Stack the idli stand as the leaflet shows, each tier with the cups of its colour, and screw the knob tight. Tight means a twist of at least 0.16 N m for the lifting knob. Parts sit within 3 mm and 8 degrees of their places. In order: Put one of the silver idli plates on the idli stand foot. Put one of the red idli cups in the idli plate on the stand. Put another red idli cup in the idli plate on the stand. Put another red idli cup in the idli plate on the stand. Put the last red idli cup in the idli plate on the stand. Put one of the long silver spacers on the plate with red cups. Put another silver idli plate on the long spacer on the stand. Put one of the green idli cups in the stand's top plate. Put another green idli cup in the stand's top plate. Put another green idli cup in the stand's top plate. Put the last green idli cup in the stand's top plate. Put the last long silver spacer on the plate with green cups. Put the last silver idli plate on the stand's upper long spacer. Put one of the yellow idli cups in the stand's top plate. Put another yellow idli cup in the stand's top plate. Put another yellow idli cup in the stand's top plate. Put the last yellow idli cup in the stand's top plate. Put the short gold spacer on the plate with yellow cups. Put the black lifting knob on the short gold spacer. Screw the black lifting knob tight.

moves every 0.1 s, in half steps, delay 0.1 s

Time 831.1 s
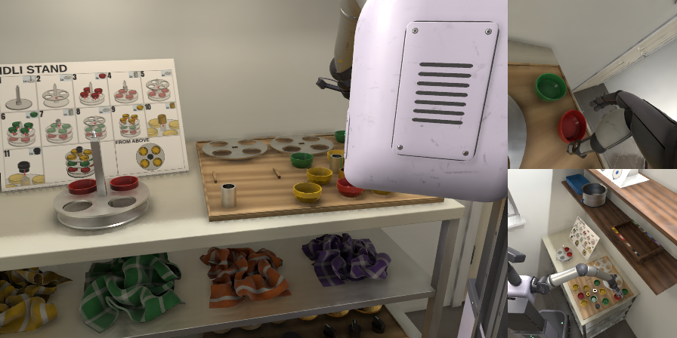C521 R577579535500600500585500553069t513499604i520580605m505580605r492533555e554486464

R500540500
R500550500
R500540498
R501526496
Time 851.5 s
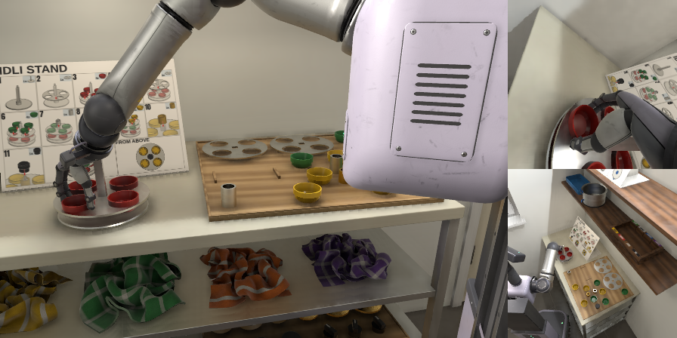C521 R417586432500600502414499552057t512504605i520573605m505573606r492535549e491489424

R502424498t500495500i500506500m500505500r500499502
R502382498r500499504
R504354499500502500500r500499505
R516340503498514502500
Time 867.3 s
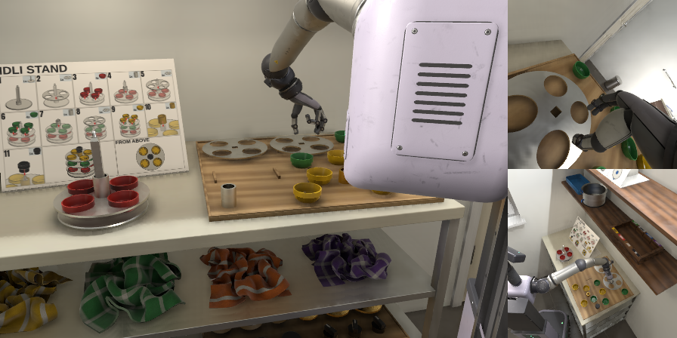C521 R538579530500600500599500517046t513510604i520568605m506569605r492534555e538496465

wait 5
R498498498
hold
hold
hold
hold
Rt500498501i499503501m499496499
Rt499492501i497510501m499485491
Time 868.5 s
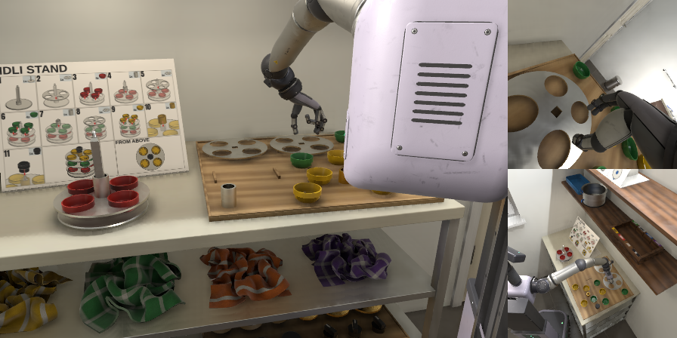C521 R538579531500600500599500517046t513510604i520568605m506569605r492534555e538496465

Rt500485500i495516499m499474477
Rt500483499i495515498m500474467
Ri496510498m501485469
Rt500494499
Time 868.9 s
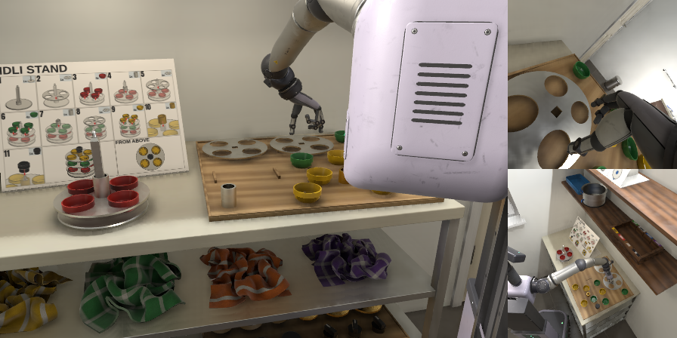C521 R538579531500600500599500517055t512496605i515584605m504542582r492534555e538496465

hold
Rm500500497
R500502498t500505501i499497501
R500522498t500510500i499490499
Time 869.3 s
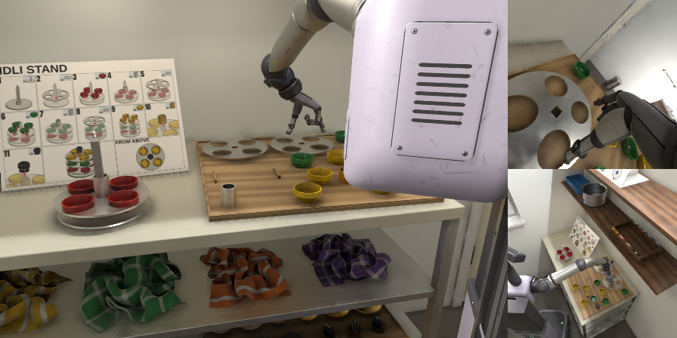C521 R538579531500600500599500517061t512490603i513589604m505537563r492534555e538496465

R503546496t500512494i500488495
R503562496i500487488
R503564496i501490488
R500554498t502498492i500492492
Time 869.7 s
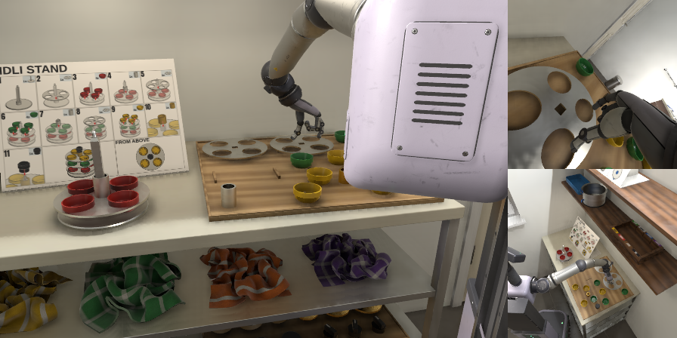C521 R538585530500600500599500517036t510507603i513574599m505537562r492534555e537500466

R500540498i500497497
R500524498i500498500m500499500
Rt500502489i500499500
Rt500501499i500497499
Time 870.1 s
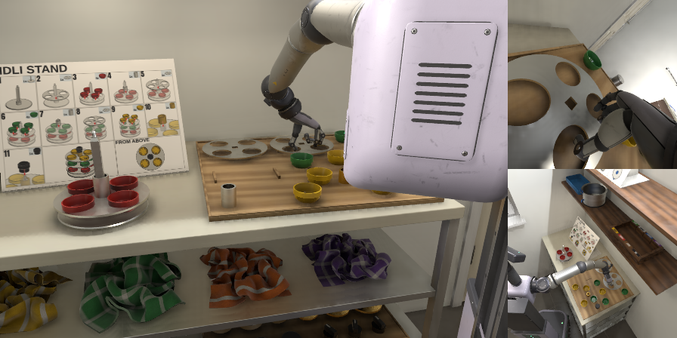C521 R538593531500600500599500517032t513507597i513567591m505537562r492534555e535506466

Rt500508500i501491497m500500498r500500499
R501498496t500502497i500500501m500500501r500500501
Rt500500496i499503501m500500501r500500501
Rt500498497
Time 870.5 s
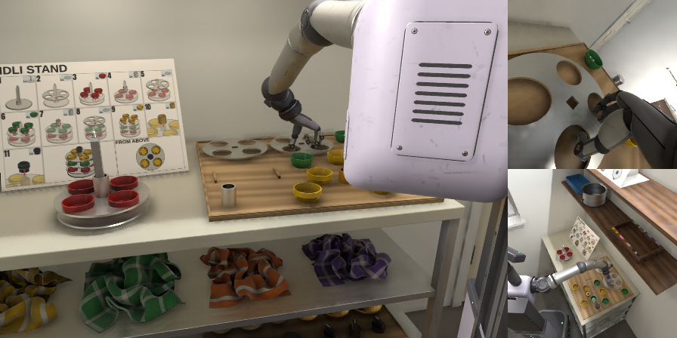C521 R538593531500600500599500517024t513513594i514561590m505537561r492534555e535507466

Rt500500499i500499499
Rt500502499i500501500
Ri500501500
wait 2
R498498498498500500500t500503500i500496500
Rt501504500i501495500
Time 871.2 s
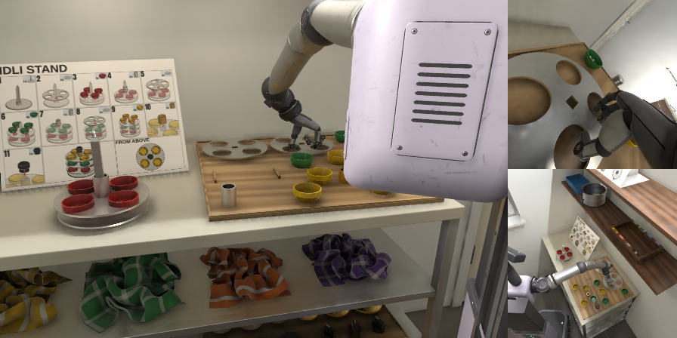C521 R538593530500600500599500517026t513513590i513565591m505537563r492534556e535507466

Ri501495500
Ri501495500
Rt500502500i500495500
Rt500502500i500495500
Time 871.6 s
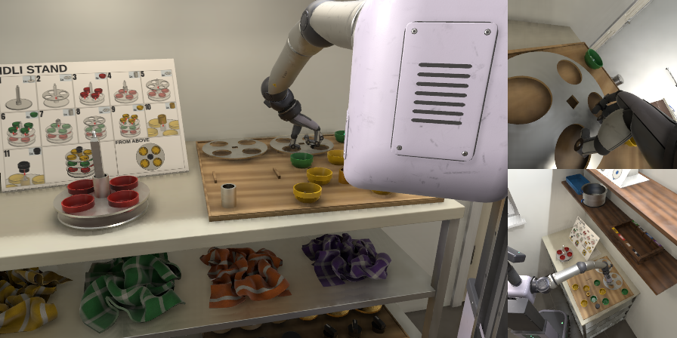C521 R538594530500600499599500517018t514517590i514559591m505537563r492534556e535507466

Rt500504500i500495500
Rt501504500i500501500
Rt500499500i500499500
Rt501507497i502491496m500500498r500500498
R500498498t501515494i503484492m500500497
Rt502520492i504481489r500500497
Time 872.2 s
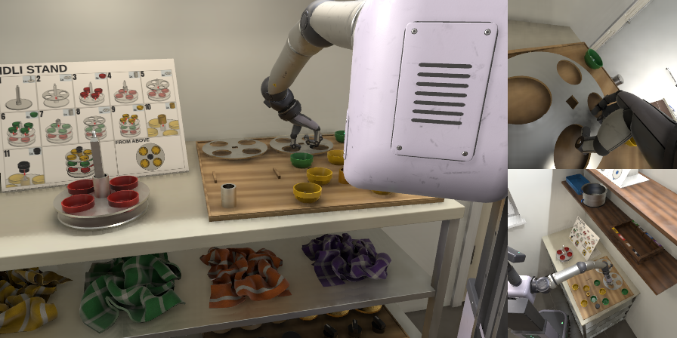C521 R538594530500600499599500517015t514519590i515556592m505537562r492534555e535507466

Rm500500497
Rt502521491i504480488r500500498
Rm500500497r500500498
R500498498r500500498
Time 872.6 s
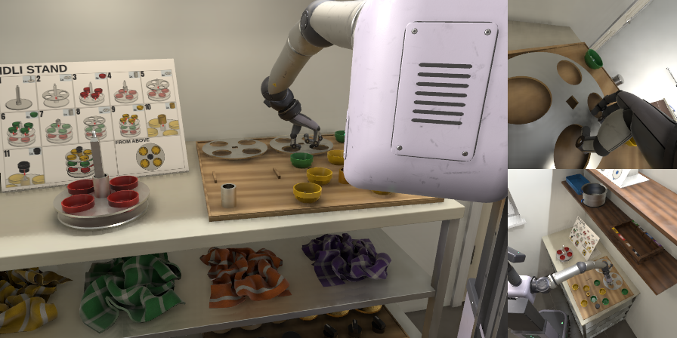C521 R538593530500600499599500517014t514520591i514556592m505537558r492534552e535507466

hold
Ri503480488m500500498r500500498
hold
hold
Rm500500498r500501498
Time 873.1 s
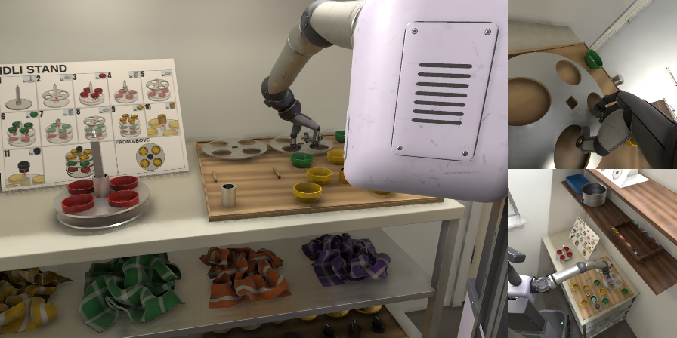C521 R538593531500600499599500517014t514520591i515556592m505537554r492534549e535507466

hold
hold
Rm500501499r500501499
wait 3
Rr499499506
hold
Rr499499507
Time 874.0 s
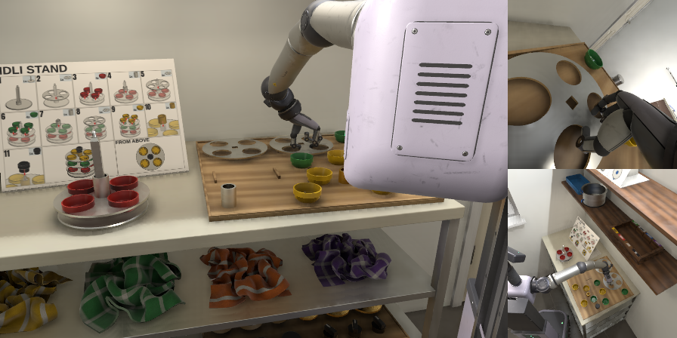C521 R538593531500600499599500517014t514520591i515556592m505538553r491534550e535507466

Rr500500507
Rr500501507
Rr500501507
Rr500502508
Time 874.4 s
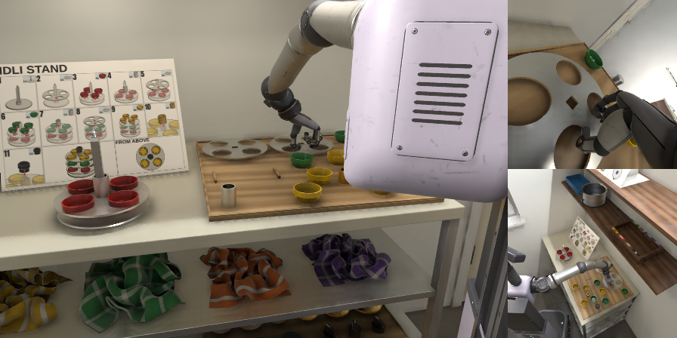C521 R538593531500600499599500517014t514520591i515556592m505538553r491534559e535507466

Rr500503508
Rr500503508
hold
hold
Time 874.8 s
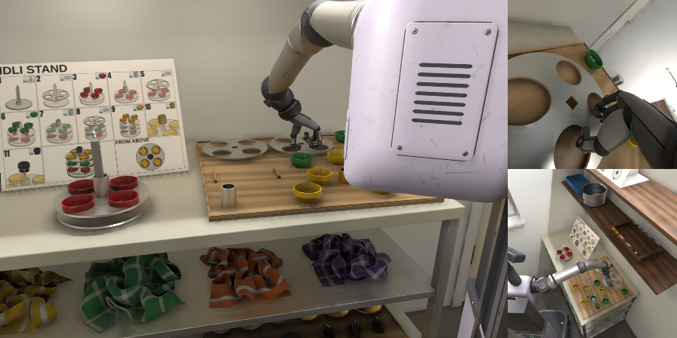C521 R538593531500600499599500517014t514520591i515556592m505538553r491537569e535507466

Rr501494500
hold
Rr501494500
Rr500496501
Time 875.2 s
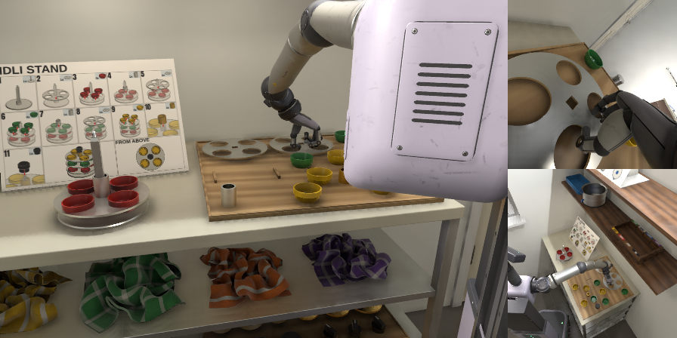C521 R538593531500600499599500517014t514520591i515556592m505538553r492532570e535507466

Rr500497502
Rr500498503
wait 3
R501496496508500502500e494486499
R501492496516500503500
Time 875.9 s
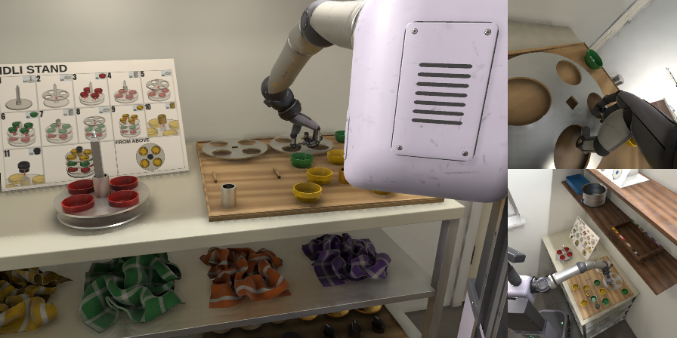C521 R538593531500600499599500517014t514520591i515556592m505538553r492529574e535507466

R499488494522500503500
R501482494522500503500
R501472494518500502500
R501462496
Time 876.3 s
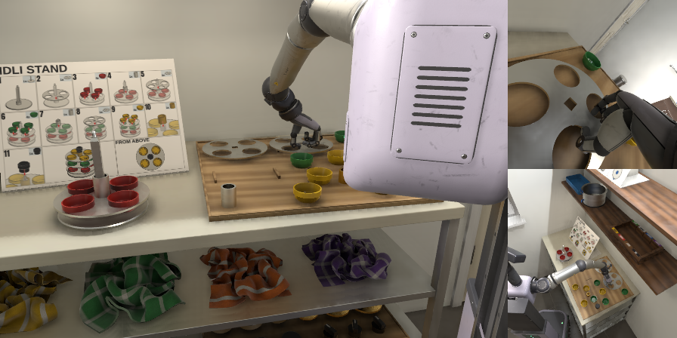C521 R538592530498600509599500517014t514520592i515556592m505538553r492529574e534502465

R500454498
R500450498
R500448498500500500500
R501450496r500500505
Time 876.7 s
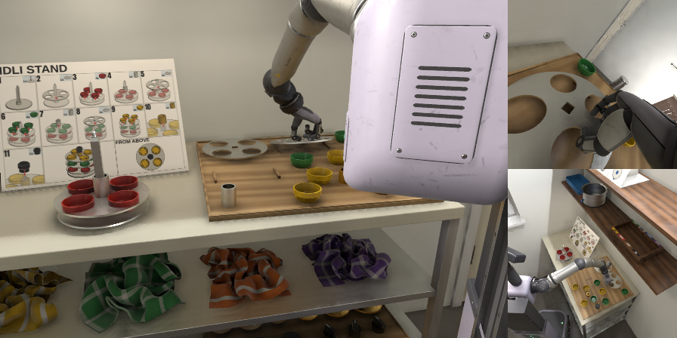C521 R538586530497599513599500517014t514520592i515555592m505538553r492529574e535495464

R500462498r500501505
R501476496r500502506
Rr499504507
Rr499505508
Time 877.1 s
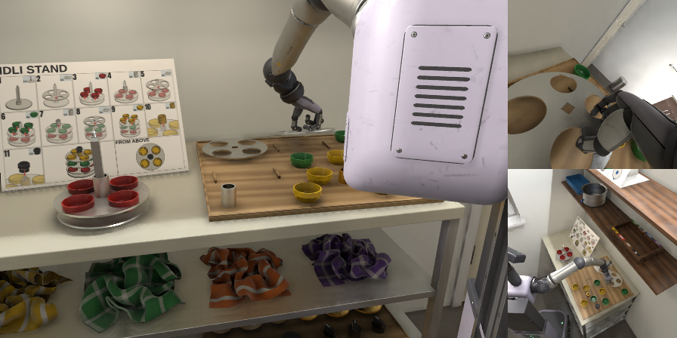C521 R538580530497599513599500517014t514520592i515555592m505538553r492528577e537491463

Rr499506508
Rr500506507
hold
hold
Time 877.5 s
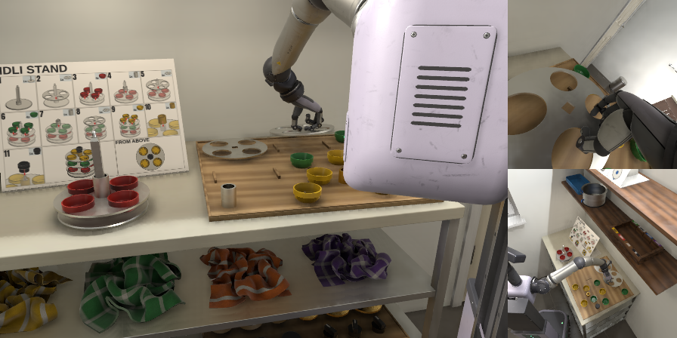C521 R538580530497599513599500517014t513520592i515555592m505538553r492531584e537490463

R485470485502496500500
R467446471502490500500
R443428451504482501500
R430428434504476501500
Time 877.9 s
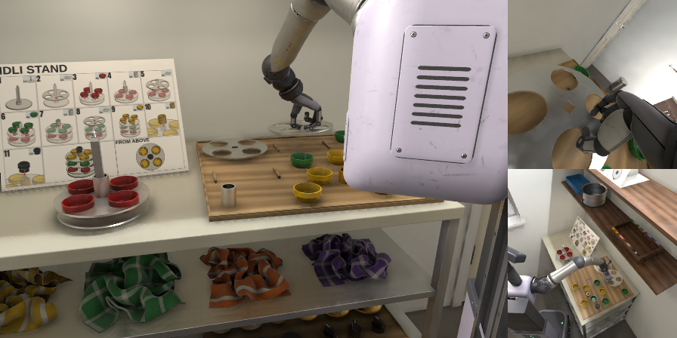C521 R536577529497599513598501519014t513520592i515555592m505538553r492533585e536487462

R417436426504472503500e472418449
R412444422502470502500e468426446
R409452420502468502500
R407456417502466502500
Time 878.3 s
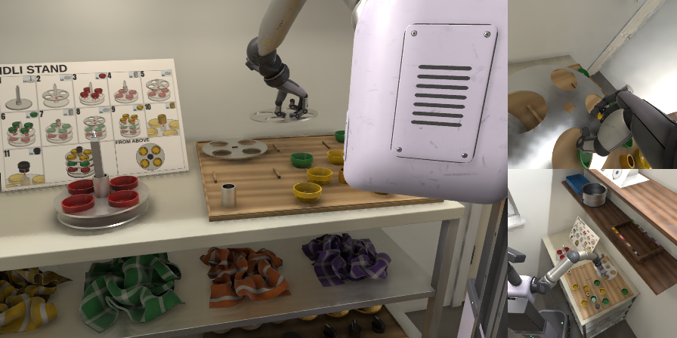C521 R524566518494599514594501533014t513520592i515555592m505538553r492533586e532473454

R405458417504464503500
R405460417504462503500
R405464417501462504500
R405466417501460504500r501496499
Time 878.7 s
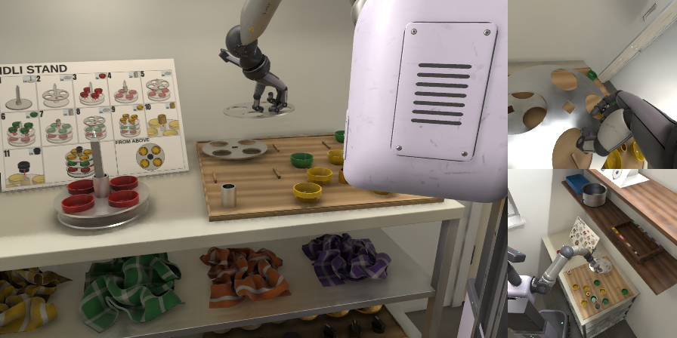C521 R508560506490598514586501551003t514527590i516547588m505538553r492534586e528464445

R403472416501458504500e478470448
R403472418501456504500e476474448
R401474416501456504500r500499499
R401474416499456504500r499500500
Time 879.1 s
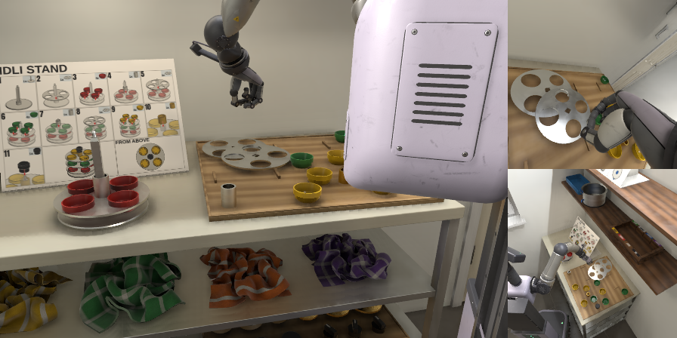C521 R493555492485598512572502569000t515533586i517543585m505538553r493530586e524459437

R403478416499454504500
R403478418499452504500
R403480418501450504500
R401482418501450504500
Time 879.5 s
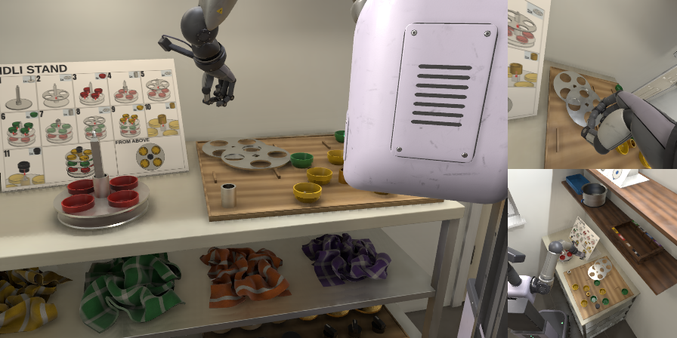C521 R477551479480598508552504585000t515533586i517543585m505538553r492530585e522456430

R399484418501448504500e478496471
R399486418499448504500e477500475
R399490418499446504500
R398494419497444504500
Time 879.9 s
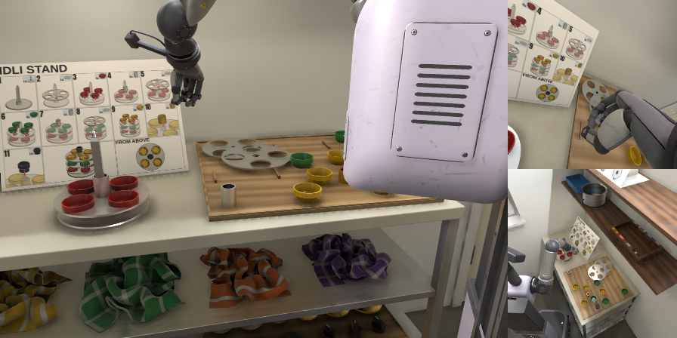C521 R460549466477597502526504596000t515533586i517543585m505538553r492530585e518455425

R398498419497442505500
R402506422497444505500
R414518431499450506500
R430530443499460504500
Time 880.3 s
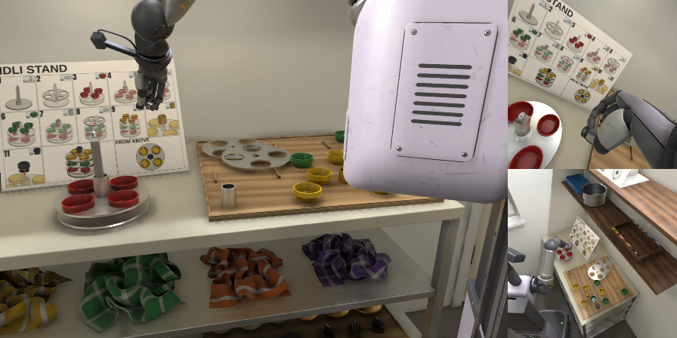C521 R444549453476597493495506600000t515533586i517543585m505538553r492530585e514458424

R457528462500474502500
R478516479
hold
hold
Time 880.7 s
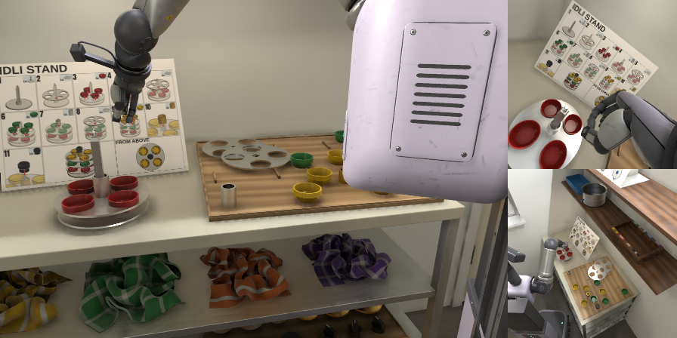C521 R435553446476596489477506597000t515533586i517543585m505538553r492530585e509462424

hold
hold
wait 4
R530494523500508498500t500495503i499505504m500499507r501498488e515488499
R562490546503518495500t499483504i497519506r500502472
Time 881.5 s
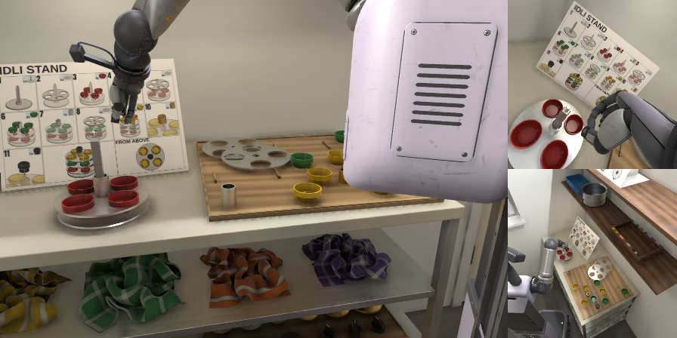C521 R434553446476596489477506597000t515533586i517543585m505538553r492530585e509462424

R599496574504530493500t499482505i497520506
R620506590504536489500t498486502i497516502
R631520599504540489500t499493500m500500503
R634528602505542487500r500502498
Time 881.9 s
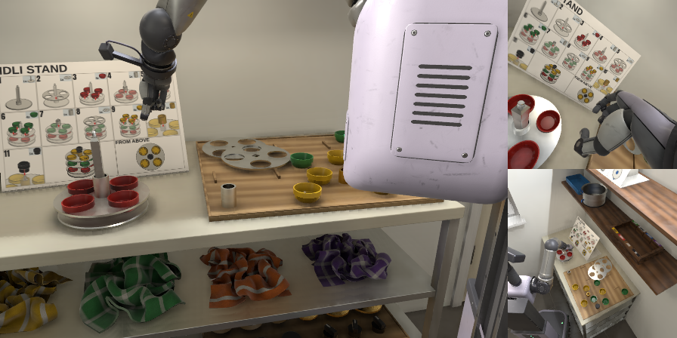C521 R449553458479597494493505600022t514515591i513563591m505537560r492532558e514458425

R634534602505542487500e521500525
R634536602503542486500i500501500e516506530
R632540601503542486500r500500499
R632542601503542486500
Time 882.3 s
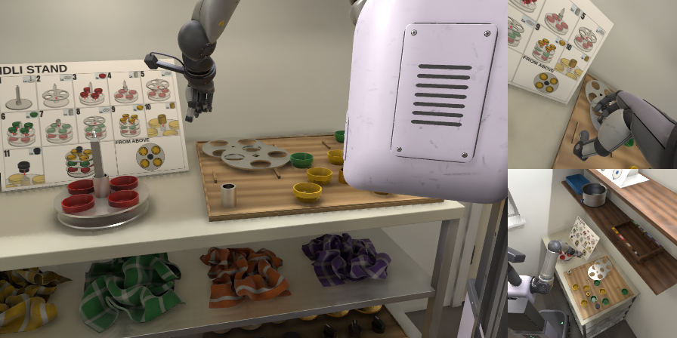C521 R471559475485599500516503599025t513513590i513565591m505537562r492534556e519458430

R632546601501540486500
R630548601501540486500
R631554599499540485500
R625558596500538488500
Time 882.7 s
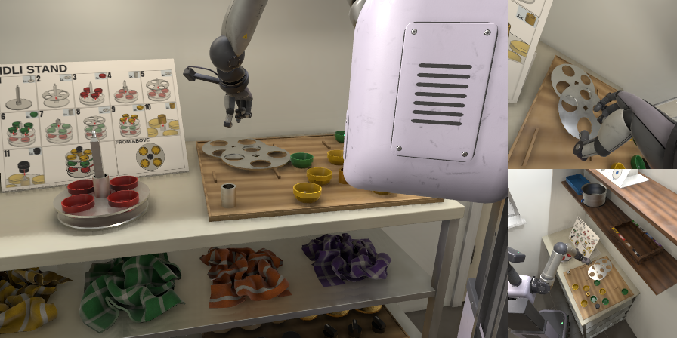C521 R492566492492600502538501593025t513513590i513566591m505537562r492534555e521462438

R609564584500534490500
R586562567500526492500
R555546542499516494500
R526524520501508496500
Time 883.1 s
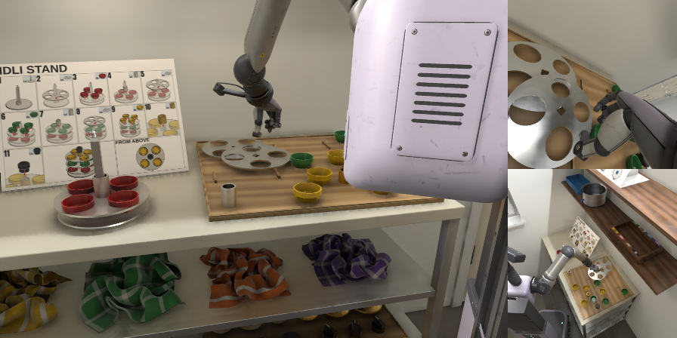C521 R509577505498600502554499584025t513513590i513566591m505537562r492534555e524470448

hold
R502500498
hold
R500498498
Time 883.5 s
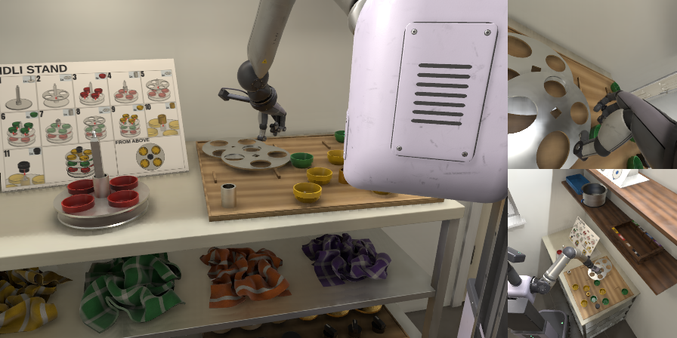C521 R512579507500600503556498583025t513513590i513566591m505537562r492534555e524474450

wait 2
R500524498e483518503
R500548498e474538509
R500566498e467550511
R498566498500500502500
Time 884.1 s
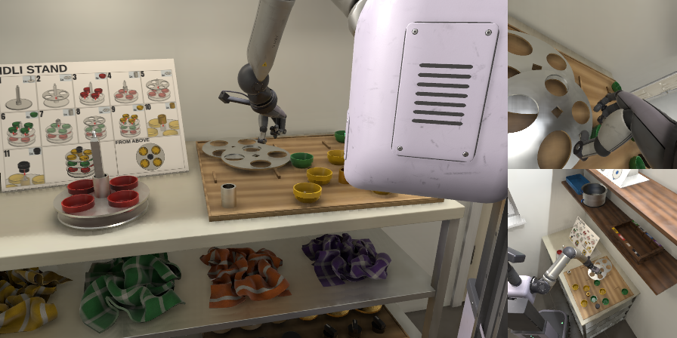C521 R512582507500600503556498583025t513513590i513566591m505537562r492534555e522476451

R500554498
R501542496
R501524496
hold
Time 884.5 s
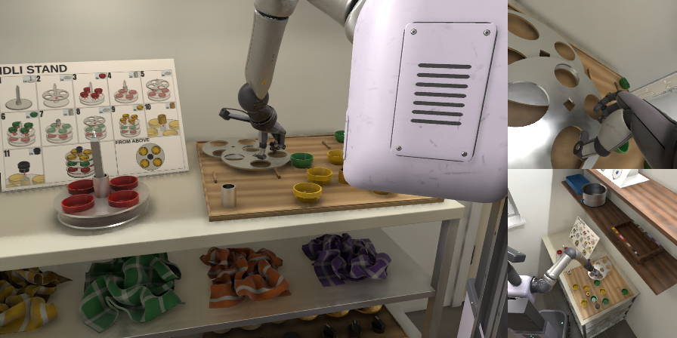C521 R512591507499600502556498583025t513513590i513566591m505537562r492534555e518483453

hold
R500500498
hold
hold
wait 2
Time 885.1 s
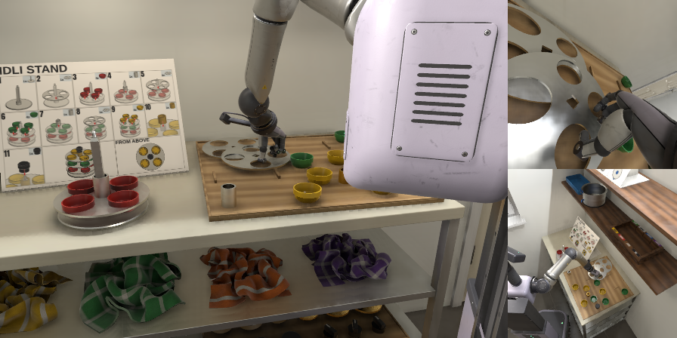C521 R512593507499600503556499583025t513513590i513566591m505537562r492534555e517485453

hold
R500496498t500504500i500495500
R500496498500500498500
Ri500495500
Ri500495500
Rt500502500i500495500
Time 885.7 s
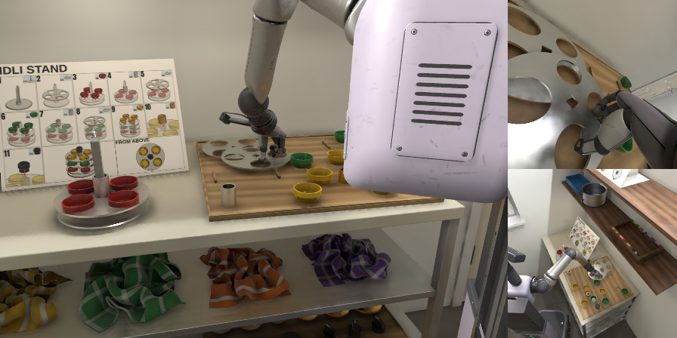C521 R512593507500600503556498583019t513517590i514560591m505537562r492534555e517484453

Ri501495500
Rt501504500i501495500
Rt501504500i500501500
Rt500503499i500496499
Rt501511496i502489495m500500498r500500498
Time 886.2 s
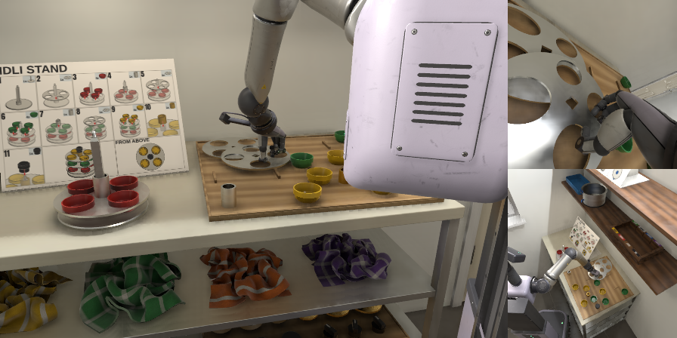C521 R512593507500600503556498583014t514520591i515557592m505537562r492534555e517484453

Rt502517493i504482490m500500497
Rt502519491i504481488r500500497
Rt502520490i504479488m500500497
Rr500500498
Rm500500497r500500498
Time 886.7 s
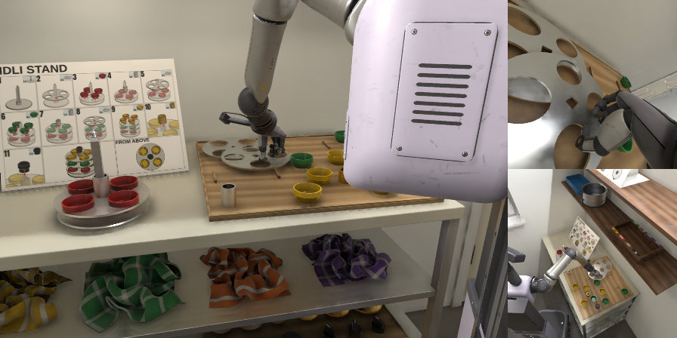C521 R512593507500600503556498583014t515520591i515556592m505537558r492534552e517484453

Rr500500498
hold
Rt501520490m500500498r500500498
Rm500500498r500498503
Rr500500507
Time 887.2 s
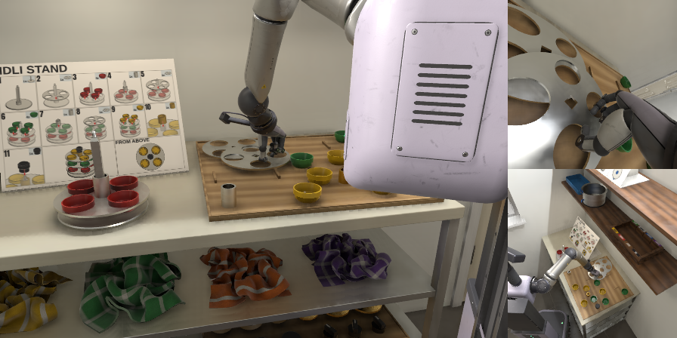C521 R512593507500600503556498583014t515520591i516556592m505537555r492533549e517484453

hold
Rr499501508
Rr499501508
Rr499502508
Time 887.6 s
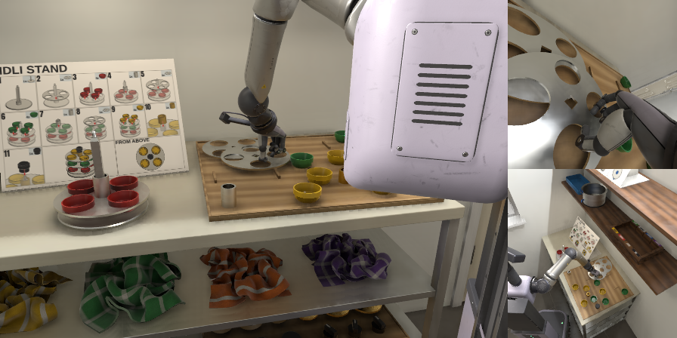C521 R512593507500600503556498583014t515520591i516556592m505537554r491533559e517484453

Rr500503508
Rr500504508
Rr500504508
hold
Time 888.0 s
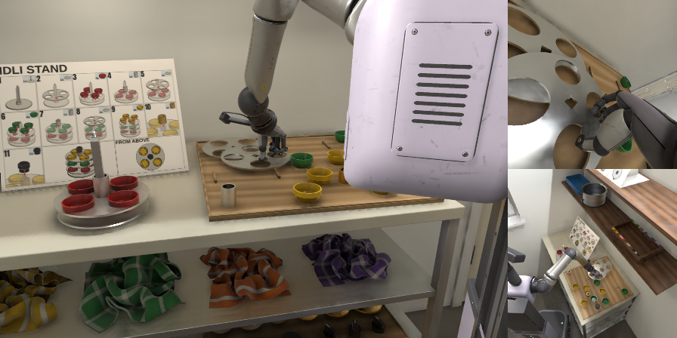C521 R512593507500600503556498583014t515520591i516556592m505537554r491537570e517484453

hold
Rr501494500
hold
Rr501494500
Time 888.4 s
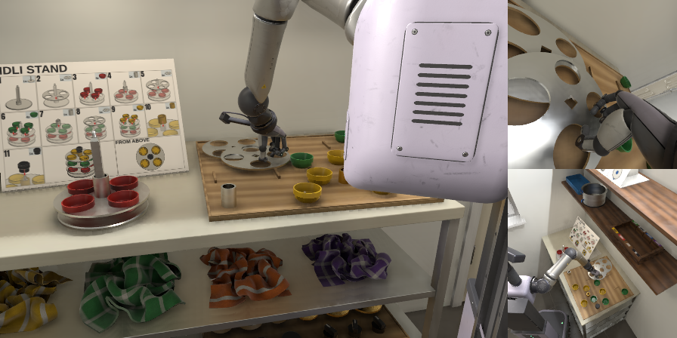C521 R512593507500600503556498583014t515520591i516556592m505537554r491535573e517484453

Rr500495500
Rr500496501
Rr500498502
hold
